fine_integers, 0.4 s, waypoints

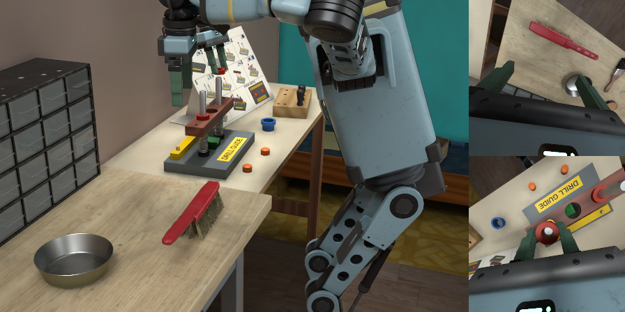R 414 -222 273, -26 16 -95, 51 86 1, 38. L 408 438 404, 0 0 -100, 0 100 0, 110. Base. Camera 181 1633 786, 9 -91 -40, -100 -10 0
41361,-22192,27268,-7500,-27389,-1283,3842,40819,43777,40437,33,-31415,18,11000,0,0,0

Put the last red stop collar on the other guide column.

41576,-22183,23252,-7262,-26494,-1525,3742,40831,43781,40426,33,-31412,17,11000,-6,-9,0
